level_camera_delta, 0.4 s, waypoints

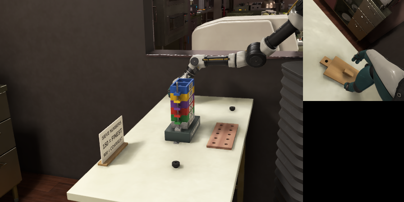R 131 565 1807, 0 100 0, -100 0 5, 70, tips 15 5 124, 24 90 125, 6 91 125, -10 40 66, -21 39 60. Base. Camera 1375, -1 31 95, 100 5 0

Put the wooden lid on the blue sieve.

R500520500501500500463t499519500i500479500m500480500r500500500l500500500 B500499500
